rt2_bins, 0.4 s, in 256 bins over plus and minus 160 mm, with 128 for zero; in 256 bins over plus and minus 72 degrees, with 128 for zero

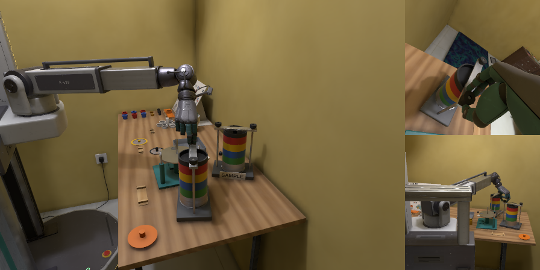R 543 -533 1015, 1 0 -100, -44 -90 -1, 27, tips 15 27 121, 24 69 123, 7 68 123, -9 31 78, -18 32 70. Base. Camera 204 -1240 1376, 43 80 -40, 88 -47 0

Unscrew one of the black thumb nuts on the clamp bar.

0 129 128 128 128 128 109 193 128 126 128 128 126 128 128 127 128 128 128 128 128 128 128 128 128 128
